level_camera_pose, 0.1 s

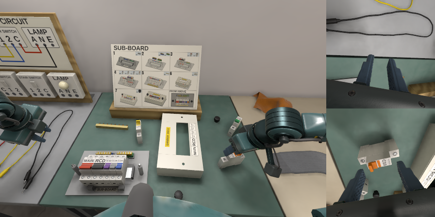R 249 446 270, -6 96 27, -97 0 -23, 61. L -417 417 315, -15 94 32, 12 -30 94, 27. Base. Head -7 43. Camera 540, 0 68 73, 100 0 0
R562611318494596527403500477061 L396604329485594532512470594027 B500500500 E500500

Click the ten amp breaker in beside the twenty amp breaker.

R562616318
